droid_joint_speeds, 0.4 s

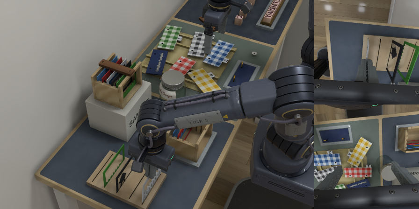R joints -49 24 -8 83 -12 87 43, 377 5 254, 0 0 -100, 0 100 0, 110. L joints 68 10 42 97 -26 65 -109, 366 463 118, 4 -1 -100, 100 1 4, 2. Torso joints 522. Base. Camera 54 1018 1027, 33 -62 -71, -89 -46 0

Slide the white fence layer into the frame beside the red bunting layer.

[0.00, 0.00, 0.00, 0.00, 0.00, 0.00, 0.00, 0.00, -0.10, -0.27, 0.05, -0.30, 0.24, 0.55, -0.07, 1.00, 0.000, 0.000, 0.000, 0.000]
